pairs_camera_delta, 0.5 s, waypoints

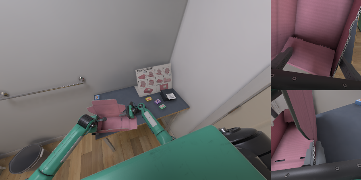R -135 226 821, -93 33 15, -12 -69 71, 2. L -303 289 731, -4 46 89, 12 88 -45, 110. Base. Camera 1557, 0 -70 -72

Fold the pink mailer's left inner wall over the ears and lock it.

R: position x=-1 y=+2 z=-2 rotation rx=-0.1 ry=-1.1 rz=-1.3 grip=-2 | L: position x=-39 y=+9 z=-1 rotation rx=+3.4 ry=+16.8 rz=+40.4 grip=-9 | base forward=+0 left=+0 turn_left=+0.0
